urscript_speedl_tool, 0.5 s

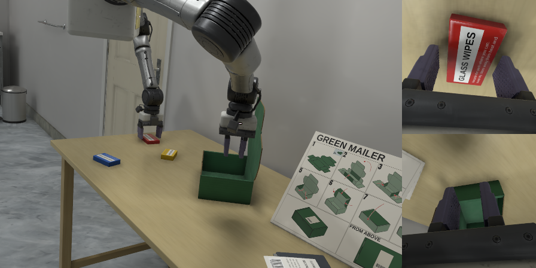R 129 334 1052, 0 100 0, -100 0 4, 30. L -171 516 1728, 0 100 0, 87 0 49, 76. Base. Camera 542, 3 27 96, 99 -11 0

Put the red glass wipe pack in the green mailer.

speedl(in_tool([0.000, 0.000, 0.000, 0.00, 0.00, 0.00]), a=5) # right
rq_move(173) # right
speedl(in_tool([-0.001, 0.000, 0.019, 0.00, 0.00, 0.00]), a=5) # left
rq_move(74) # left
set_base([0.000, 0.000, 0.000])
